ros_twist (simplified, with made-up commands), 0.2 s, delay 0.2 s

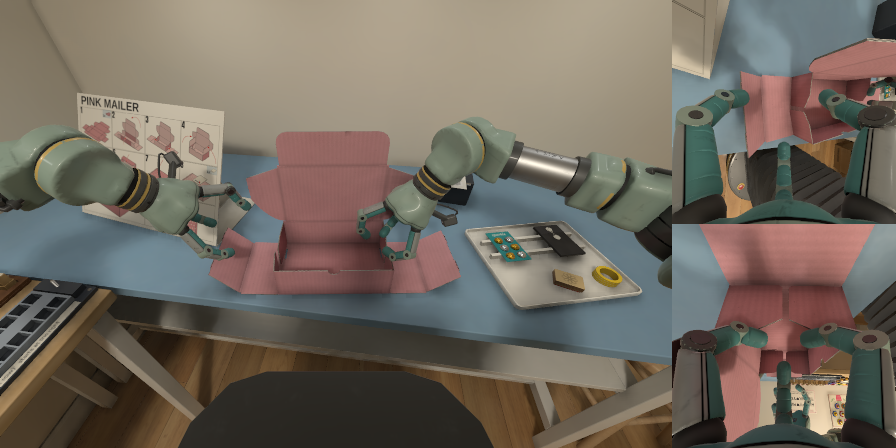R 507 -83 74, 0 48 -88, -88 43 23, 41, tips 0 -28 131, 24 14 131, -26 15 132. L 504 209 121, 41 -46 -78, 43 -66 62, 88, tips 0 52 147, 45 -26 146, -45 -26 147. Base. Head 0 41. Camera 108 1 477, 75 0 -66, 0 -100 0

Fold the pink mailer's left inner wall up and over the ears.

right_twist: {linear: {x: 0.000, y: 0.000, z: 0.000}, angular: {x: 0.00, y: 0.00, z: 0.00}}
right_gripper: {position: 0.044}
right_thumb: {thumb_x: 0.000, thumb_y: 0.000, thumb_z: 0.000}
right_index: {index_x: 0.000, index_y: 0.000, index_z: 0.000}
right_middle: {middle_x: 0.000, middle_y: 0.000, middle_z: 0.000}
left_twist: {linear: {x: -0.002, y: -0.032, z: 0.000}, angular: {x: 0.00, y: 0.30, z: 0.59}}
left_gripper: {position: 0.088}
left_thumb: {thumb_x: 0.000, thumb_y: 0.000, thumb_z: 0.000}
left_index: {index_x: 0.000, index_y: 0.000, index_z: 0.000}
left_middle: {middle_x: 0.000, middle_y: 0.000, middle_z: 0.000}
cmd_vel: {linear: {x: 0.000, y: 0.000}, angular: {z: 0.00}}
head: {pan: 0.00, tilt: 0.00}
